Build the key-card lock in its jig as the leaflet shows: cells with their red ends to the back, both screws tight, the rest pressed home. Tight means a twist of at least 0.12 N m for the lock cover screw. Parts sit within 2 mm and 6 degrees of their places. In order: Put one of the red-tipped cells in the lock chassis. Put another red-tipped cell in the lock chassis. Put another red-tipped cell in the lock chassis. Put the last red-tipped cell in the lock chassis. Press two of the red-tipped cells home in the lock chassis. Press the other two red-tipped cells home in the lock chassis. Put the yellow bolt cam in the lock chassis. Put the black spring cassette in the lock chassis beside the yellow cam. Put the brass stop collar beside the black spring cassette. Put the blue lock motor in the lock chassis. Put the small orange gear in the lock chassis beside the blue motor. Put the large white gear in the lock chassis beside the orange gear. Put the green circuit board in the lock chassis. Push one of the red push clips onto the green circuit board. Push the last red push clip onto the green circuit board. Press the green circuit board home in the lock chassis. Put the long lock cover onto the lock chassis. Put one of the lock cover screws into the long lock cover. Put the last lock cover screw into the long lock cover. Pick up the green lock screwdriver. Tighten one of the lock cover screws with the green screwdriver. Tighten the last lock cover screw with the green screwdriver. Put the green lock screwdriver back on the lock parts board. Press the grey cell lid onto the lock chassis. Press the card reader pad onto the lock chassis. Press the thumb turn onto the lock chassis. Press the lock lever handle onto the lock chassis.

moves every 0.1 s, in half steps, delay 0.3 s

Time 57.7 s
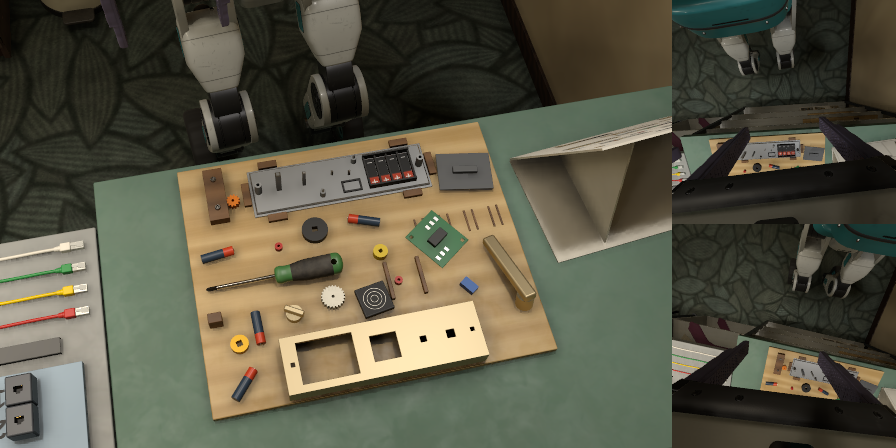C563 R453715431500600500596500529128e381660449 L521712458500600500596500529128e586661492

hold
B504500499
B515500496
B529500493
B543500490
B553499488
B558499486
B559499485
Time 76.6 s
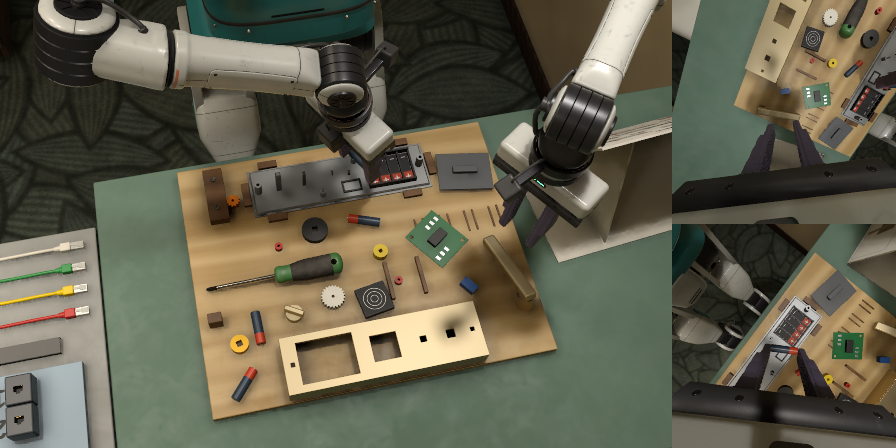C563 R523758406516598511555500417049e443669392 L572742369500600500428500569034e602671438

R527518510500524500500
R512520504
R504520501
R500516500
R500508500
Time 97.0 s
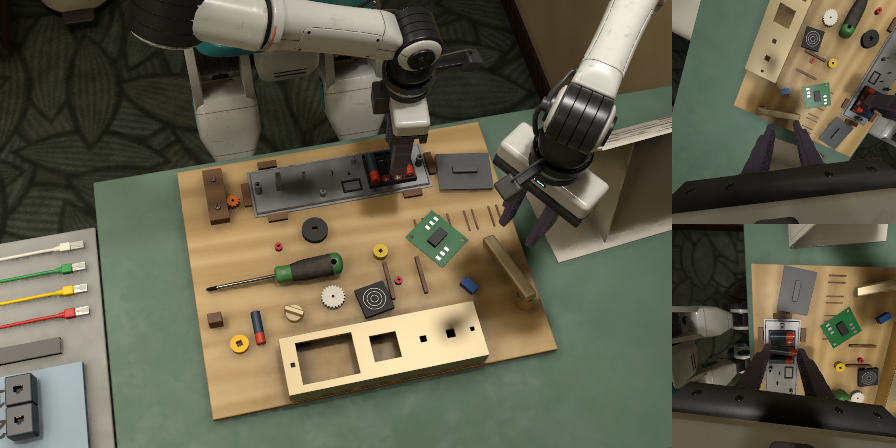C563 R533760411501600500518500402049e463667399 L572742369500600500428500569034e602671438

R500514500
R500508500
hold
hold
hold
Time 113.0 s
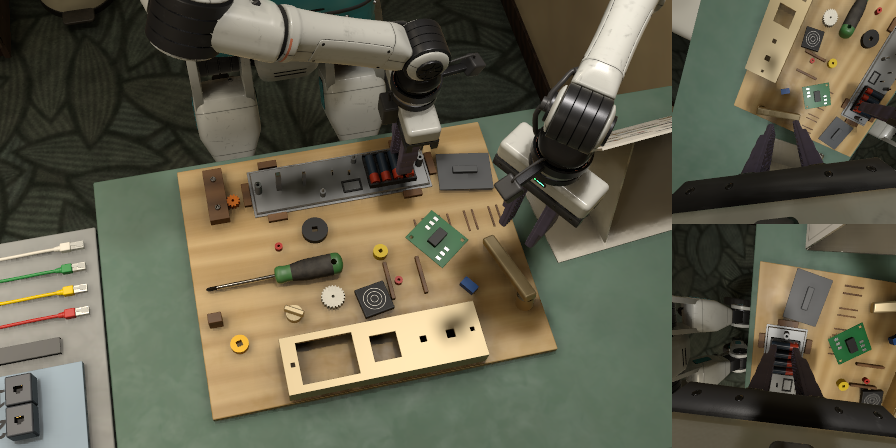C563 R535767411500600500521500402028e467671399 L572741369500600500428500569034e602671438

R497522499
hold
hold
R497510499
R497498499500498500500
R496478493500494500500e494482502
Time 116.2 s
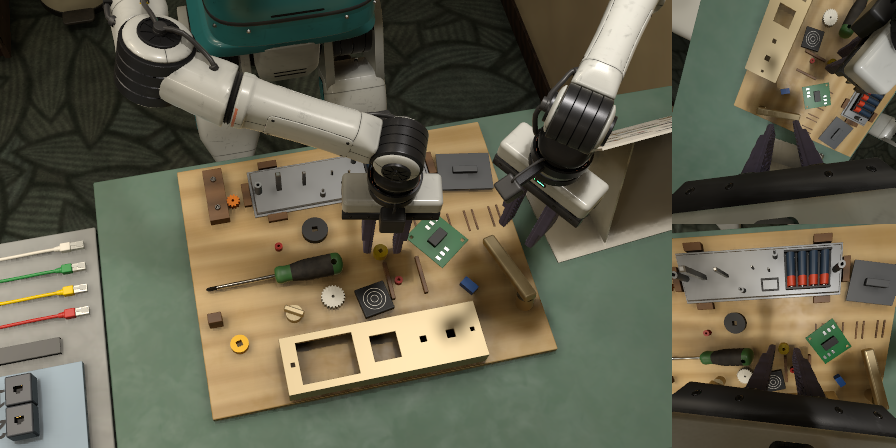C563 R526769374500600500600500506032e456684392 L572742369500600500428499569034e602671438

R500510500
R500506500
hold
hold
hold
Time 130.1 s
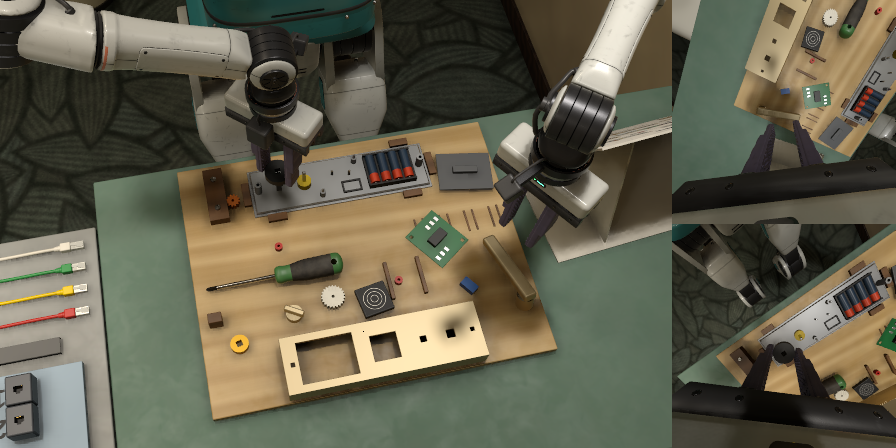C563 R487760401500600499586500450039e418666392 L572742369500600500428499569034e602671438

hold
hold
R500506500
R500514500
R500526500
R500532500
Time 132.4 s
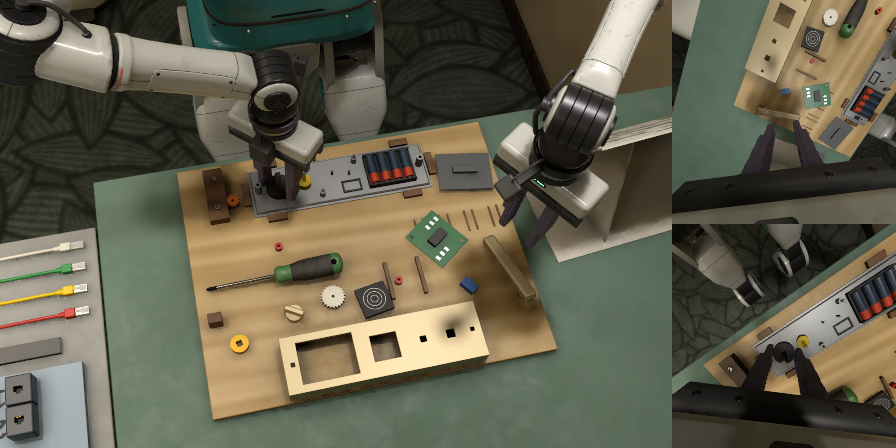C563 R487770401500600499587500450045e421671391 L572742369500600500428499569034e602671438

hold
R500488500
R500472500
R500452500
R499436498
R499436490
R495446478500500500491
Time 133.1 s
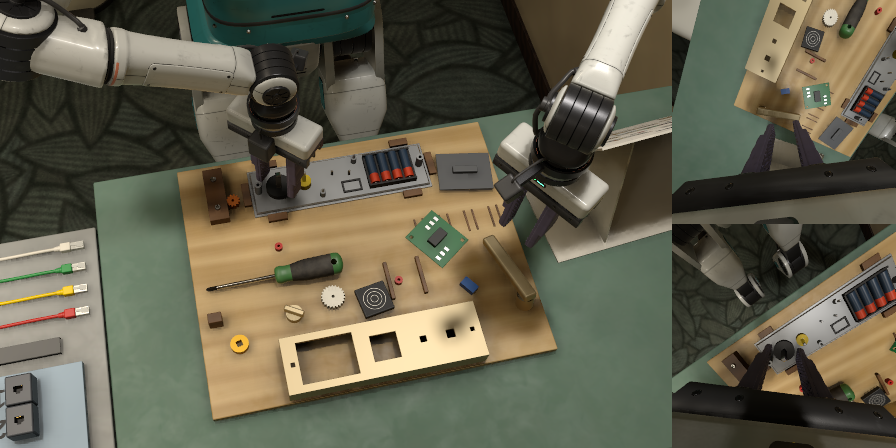C563 R487764401500600499587500450045e419668392 L572742369500600500428499569034e602671438

R489466455
R486484433500502500500
R485502415e487510500
R480512401500504500500e492516496
R478516396e496524493
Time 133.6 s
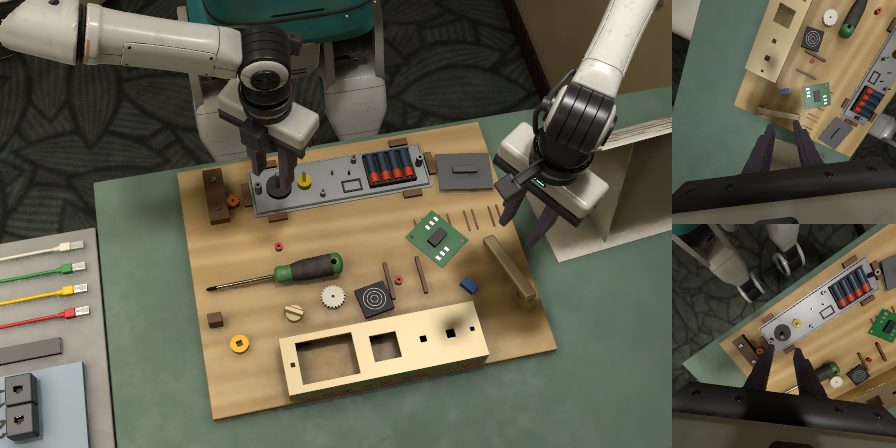C563 R486752391500600499586499450036e413665394 L572742369500600500428499569034e602671438

R478518396500502500500e503528491
R480518395500502500500e511526490
R480518395498504501500
R481516399
R483516409
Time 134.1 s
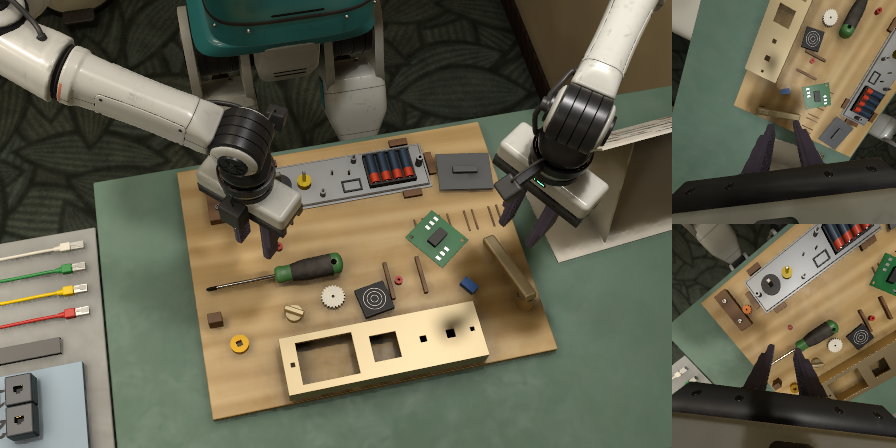C563 R480757361500600501585500447036e413671392 L572742369500600500428500569034e602671438

R486512425497502499500
R491510440
R494506458
R496504476
R498502488
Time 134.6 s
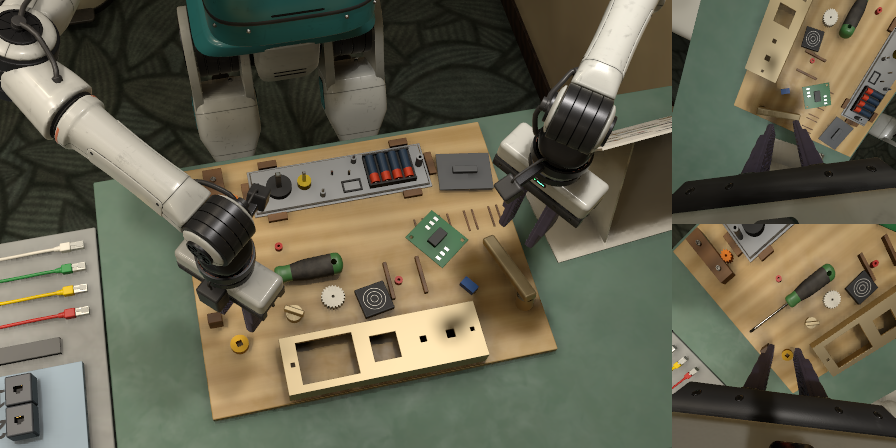C563 R476760340500600501584500445036e420678389 L572742369500600500428500569034e602671438

hold
hold
hold
hold
R500508500
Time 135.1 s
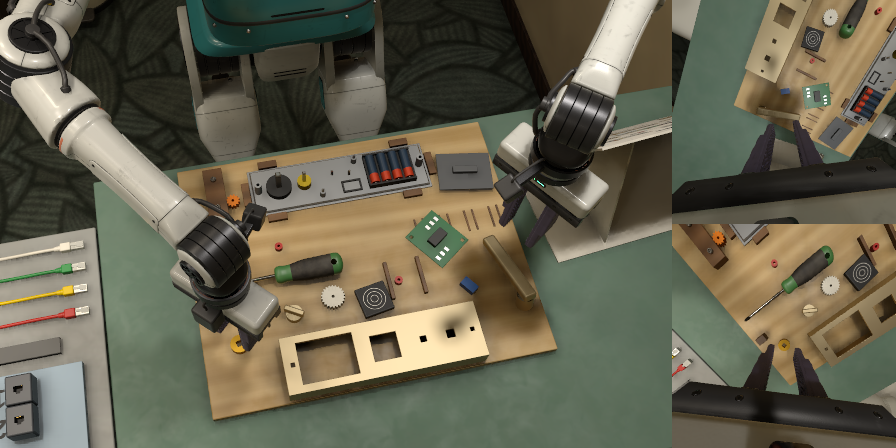C563 R475761338500600500584500446036e422679389 L572742369500600500428499569034e602671438

R500516500
R500528500
R500534500
R502534499501500502500
R502528499
R500520500
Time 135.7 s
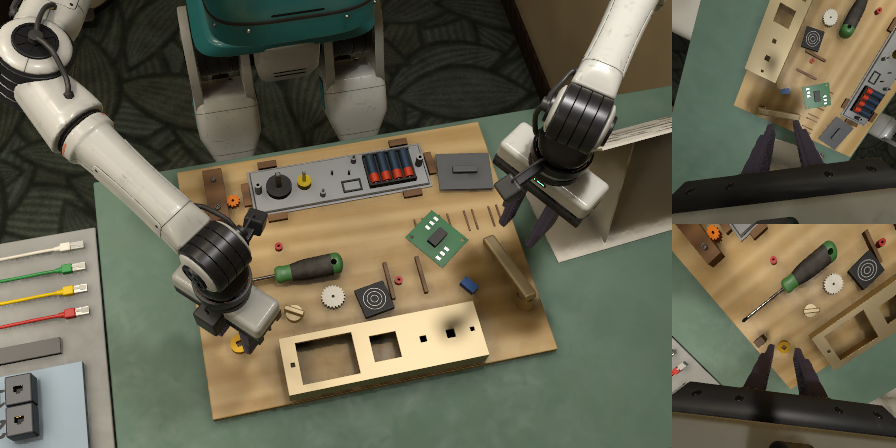C563 R475767338500600500584500445036e422682389 L572742369500600500428499569034e602671438

R498516501
R500512500
R500506500
hold
hold
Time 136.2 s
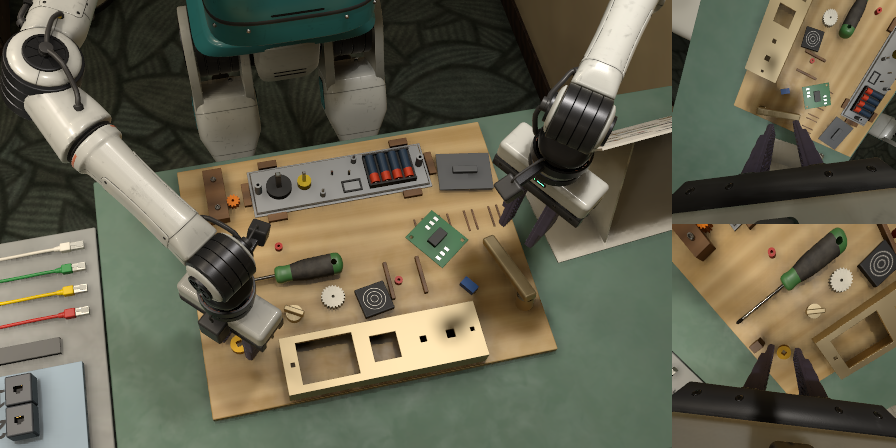C563 R476772338499600500584500445036e424685388 L572742369500600500428500569034e602671438

R500500500500500500480
hold
hold
hold
hold
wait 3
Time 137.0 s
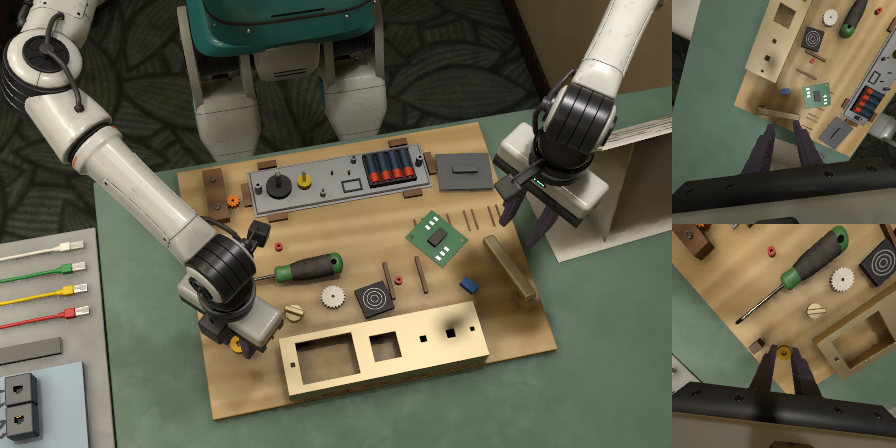C563 R476772338500600500584500446025e424685388 L572742369500600500428499569034e602671438

R500492500
R500482500
R501470504
R502464514500502500500
R506464532500504500500e481468506
R511468553500506500500e475464508
R515474577500510500500e470466510
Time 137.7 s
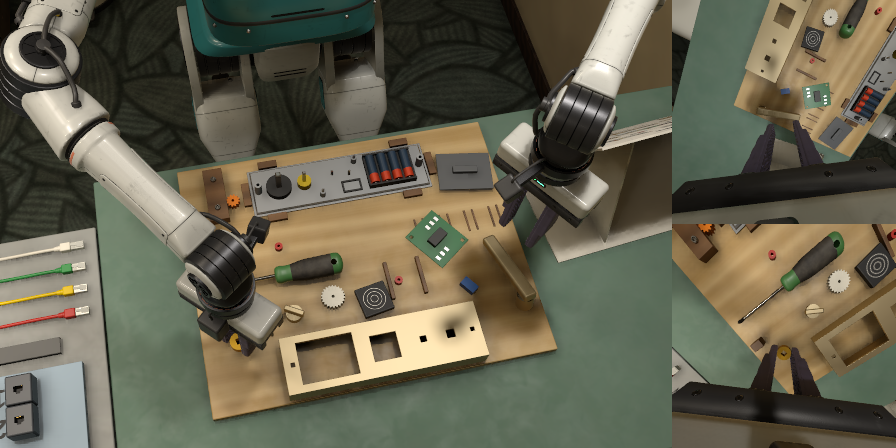C563 R476767338500600500584500445025e422682389 L572742369500600500428499569034e602671438

R518480593502512499500e468466513
R519484601502512499500
R520484605502512499500
R522484606502512499500
R522484604502512499500
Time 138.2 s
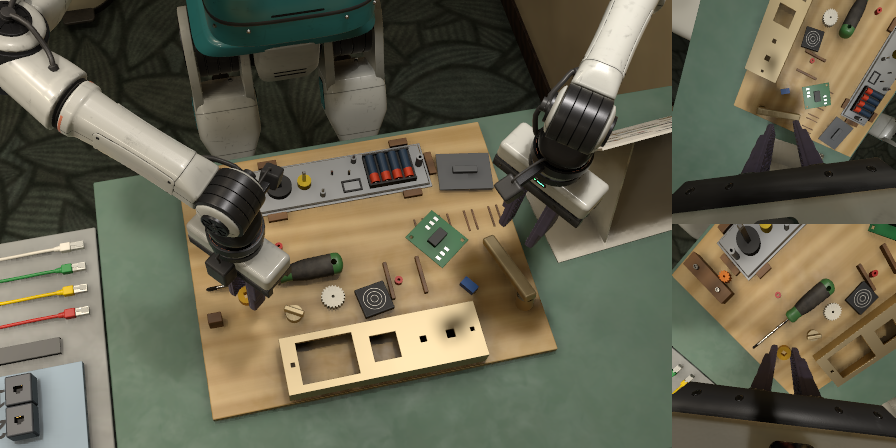C563 R479760357500600499579499439025e414672392 L572742369499600500428499569034e602671438

R522484604503512501500e507468508
R521484603503512501500
R519488591502510499500
R516492575502508499500
R511502551502506499500
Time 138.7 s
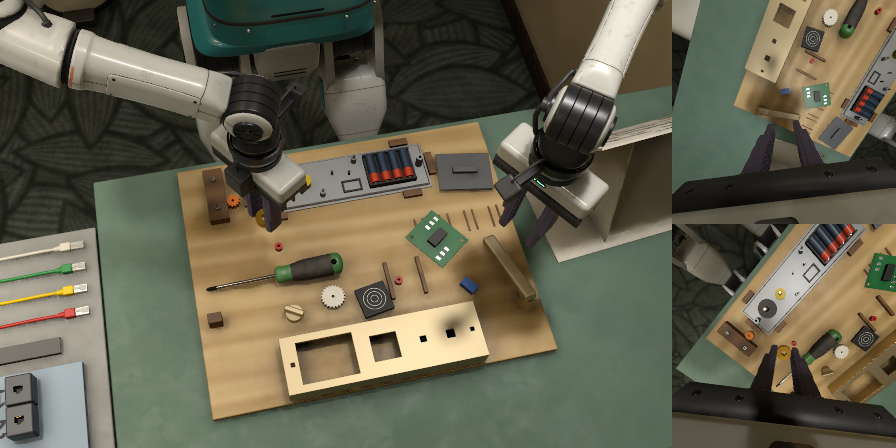C563 R485755389499600499571500429025e414664394 L572742369500600500428499569034e602671438

R507508529502504499500
R504510511
R501510504
R500508500
R500506500
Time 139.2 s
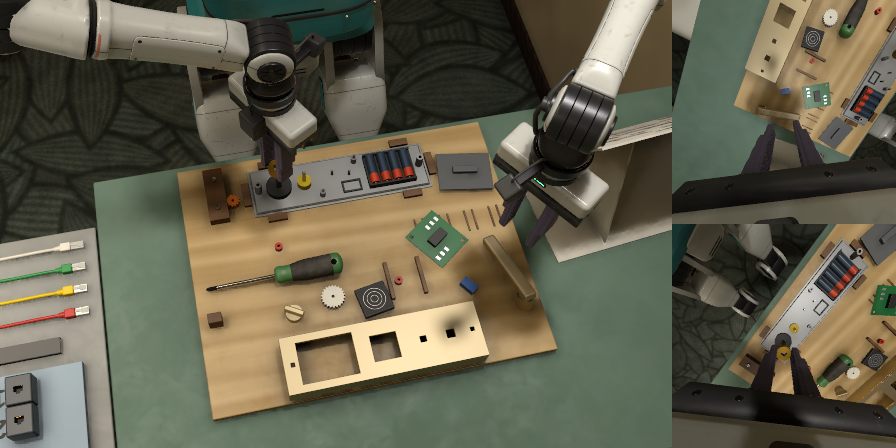C563 R488756401500600500567500426025e417663394 L572742369500600500428499569034e602671438

hold
hold
hold
hold
hold
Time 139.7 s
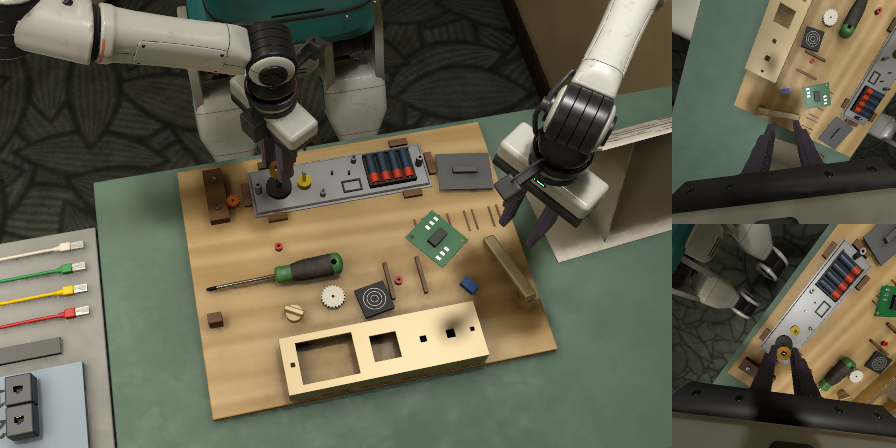C563 R488757401500600500567500426025e418664394 L572742369500600500428499569034e602671438

hold
R499502498
R499504498
R500506500
R500506500
R500510500
R500512500
R500510500
R500508500
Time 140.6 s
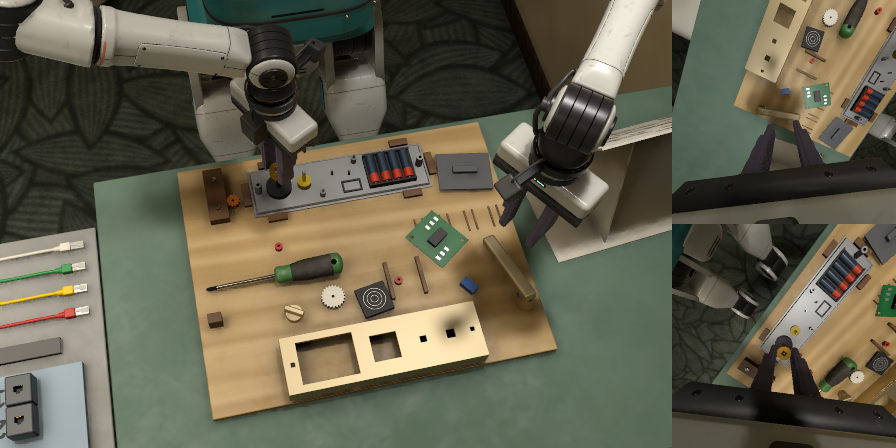C563 R488759401500600500567500426025e418664393 L572742369500600500428499569034e602671438

R500506500
hold
hold
hold
R500508500
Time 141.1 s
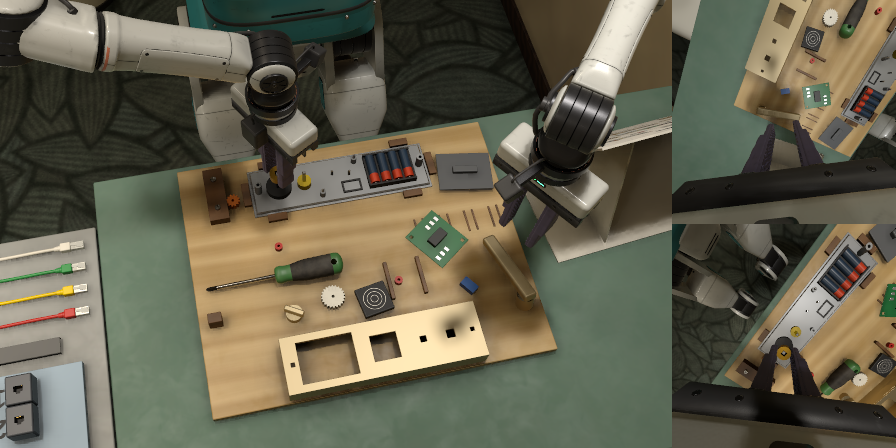C563 R488761401500600500567500426025e418665393 L572742369500600500428499569034e602671438

R500516500
R500526500
R500530500
R500526500e511508496
R500518500
R499510498
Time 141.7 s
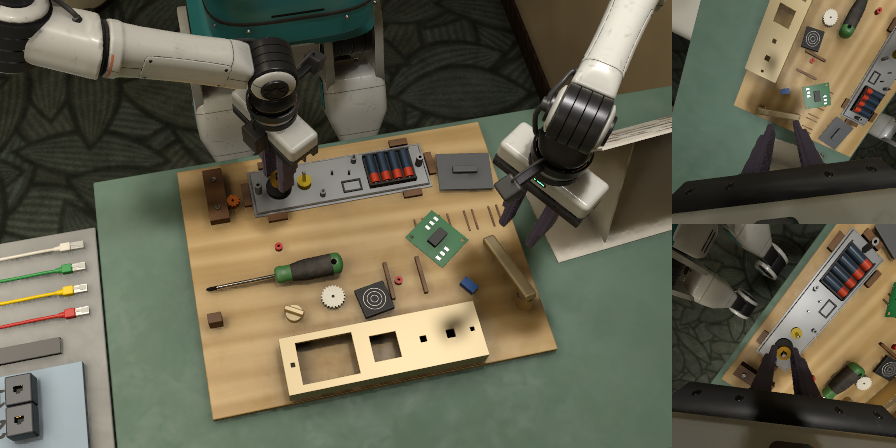C563 R487766401500600500567500426025e419668392 L572742369500600500428499569034e602671438

R499508498
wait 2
R500504500
R500502500500500500510
R500500500500500500506
hold
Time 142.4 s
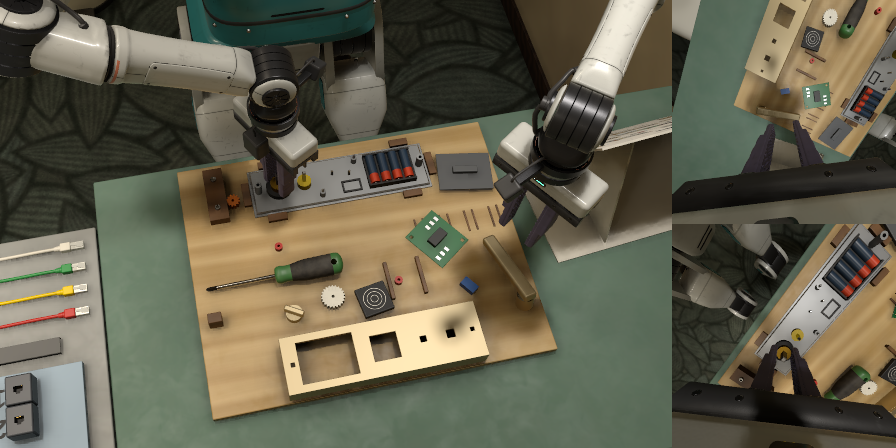C563 R488768401500600500567500426025e420668391 L572742369500600500428499569034e602671438

hold
hold
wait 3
R500488500 L489514493
R499472498 L479532486
R497454499499502498500 L465554478
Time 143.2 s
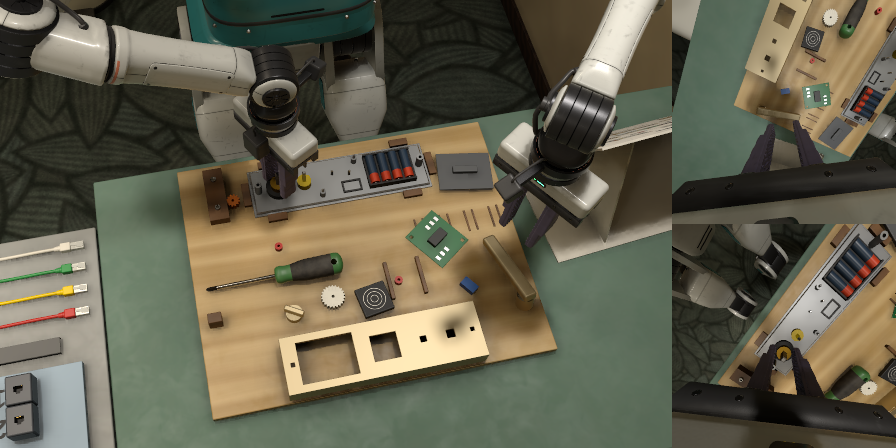C563 R488768401500600500567500426031e420668391 L572742369500600500428499569034e602671438

R493438498501506497495 L456566470499498498500
R482434496505514496500 L457562472
R470436491508524491500 L467550477
R456440487510536486500 L478534484
R446446484511544484500e397496546 L487520492
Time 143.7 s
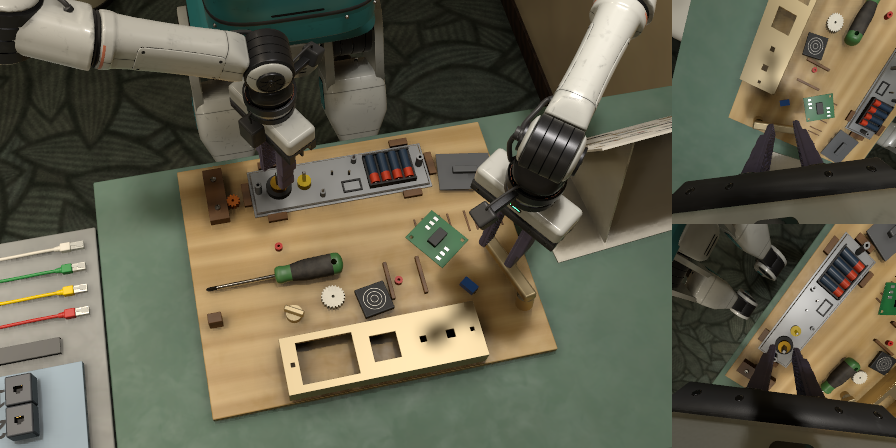C563 R486756400501600500564499424031e413663395 L564754364500600501427500569034e595677430

R449458485510542484500 L492508496
R458470487506534487500
R472488490504522492500
R485500494503514495500
R495508497
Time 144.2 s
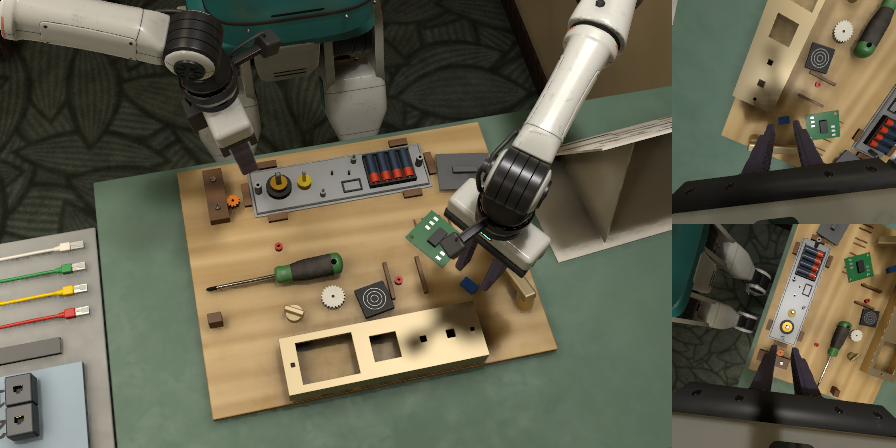C563 R474742397517598506534500406026e388663406 L559760361500600500427500569034e592680427

R497510499
R500508500
hold
R500502500
hold
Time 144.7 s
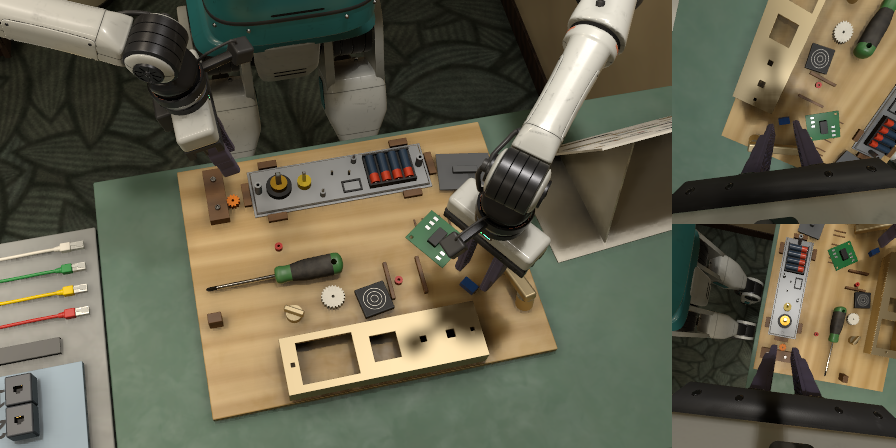C563 R471742395520598506526500403026e385665408 L559760361500600500427500569034e592680427

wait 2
L500508500
L500518500
L500530500
L500534500
L500534500
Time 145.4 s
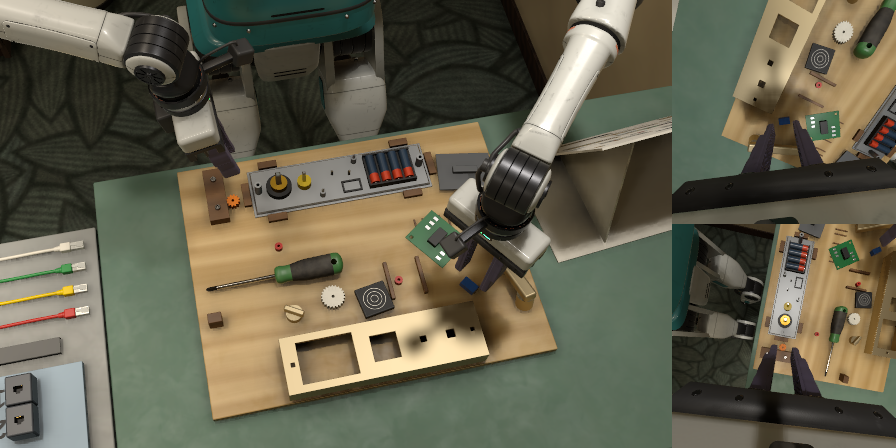C563 R471743395520598506526500403026e385665408 L559761361500600500427500569034e592681427

L500528500
L500522500
L500514500
L500510500
hold
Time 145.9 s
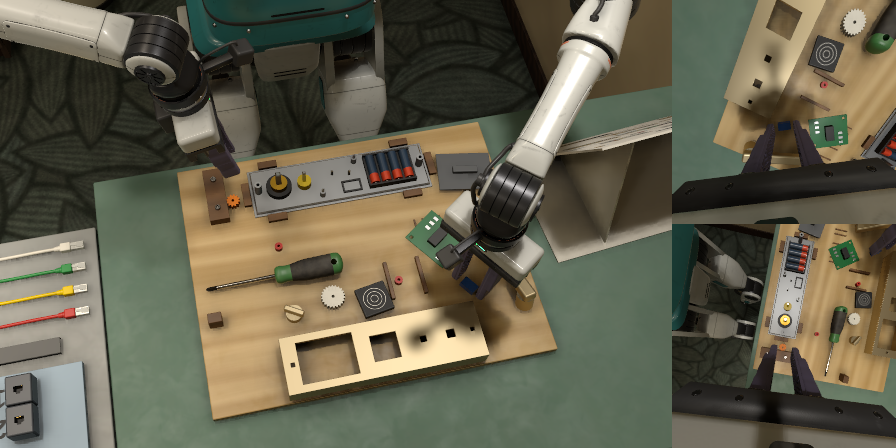C563 R471743395520598506526500403026e385665408 L559770361500600500427500569034e591685426

L500502500
hold
hold
hold
L500500500500500500480
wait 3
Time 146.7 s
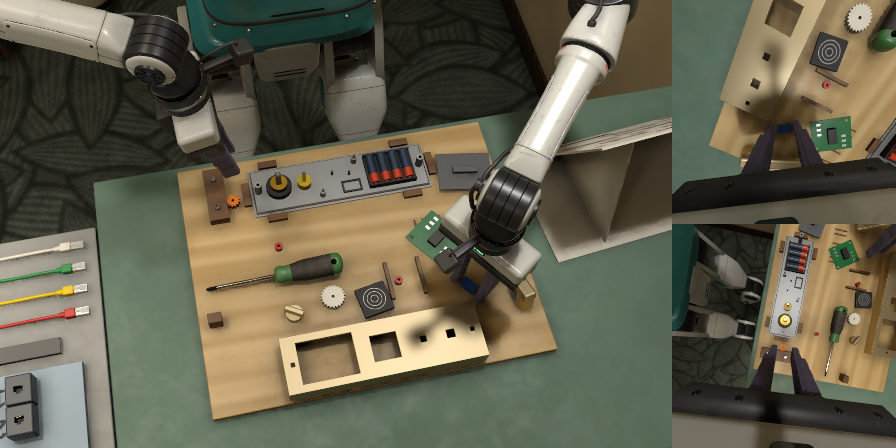C563 R471743395520598506526500403026e385665408 L559772361500600500427500569034e591686426

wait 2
L500498500
L499492503
L496486506500498500500e504484505
L489484512500492500500
L473484526500482500500
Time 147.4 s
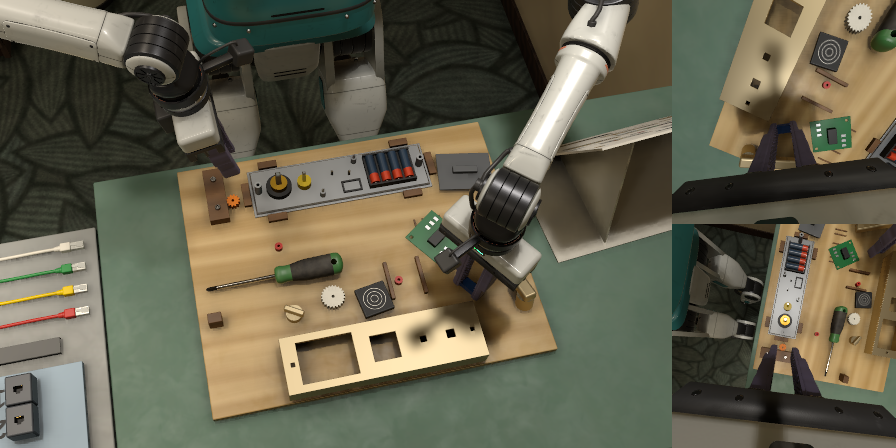C563 R471743395520598506526500403026e385665408 L559771361500600500427500569023e591685426

L454486545501470502500
L437486563501458502500
L426490575500452500500
L419492579502448499500
L416492583503446501500e484472495
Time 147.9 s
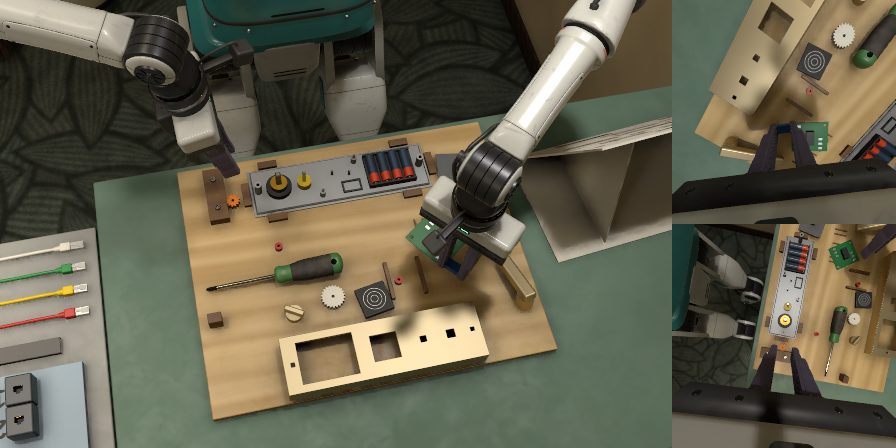C563 R471743395520598506526500403026e385665408 L547767372500600499412500547023e594680428

L416492583503444501500
L419492581503446501500
L427494572501450502500
L438498562501458502500
L456502544503470501500
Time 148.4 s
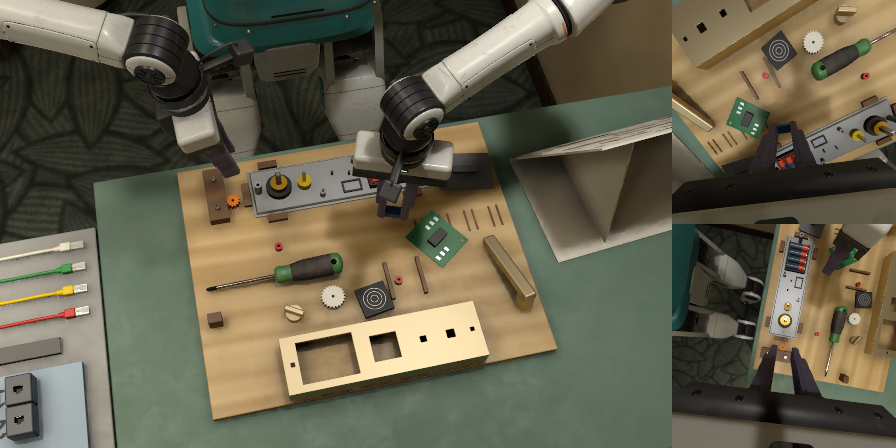C563 R471743395520598506526500403026e385666408 L527765392500600500400500503023e589673426

L474508523503482501500
L489512510
L497512503500498500500
L500508500
L500506500
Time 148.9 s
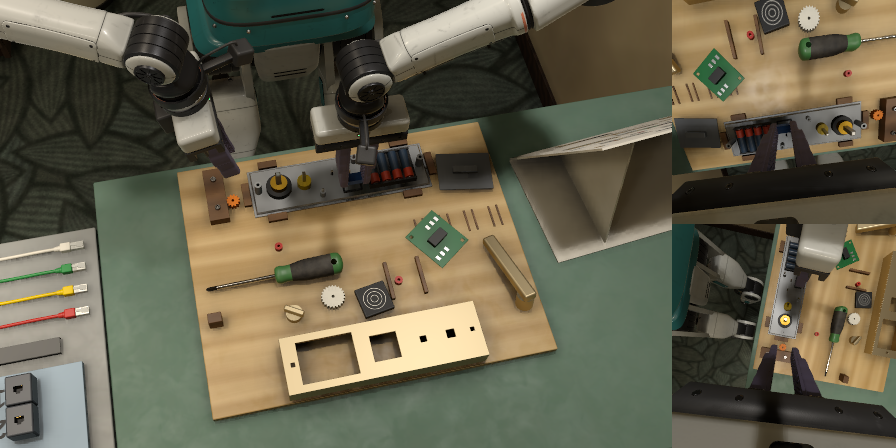C563 R471743395520598506526500403026e385666408 L516766402499600501402500479023e583672424

hold
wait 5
L500502500
L500504500
L500506500
L500508500
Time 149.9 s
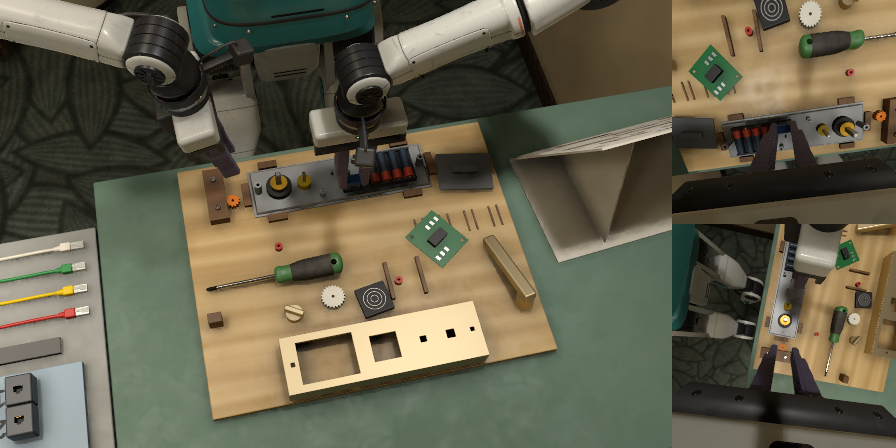C563 R471743395520598506526500403026e385666408 L516767402500600500402500479023e583673423

L500508500
L500506500
L500504500
hold
hold
